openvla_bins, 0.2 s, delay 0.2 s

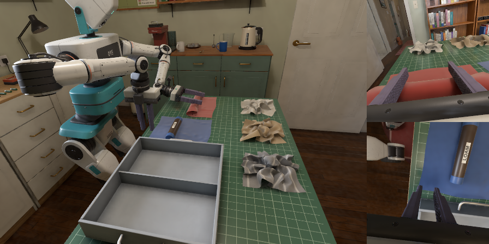R -148 20 832, 5 87 50, 97 7 -22, 28. L 102 -135 1146, 97 23 -12, -22 50 -84, 98. Base. Camera 508, -5 -86 -50

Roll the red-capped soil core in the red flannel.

128 128 128 128 128 128 56 133 129 127 128 128 128 198 128 128 128
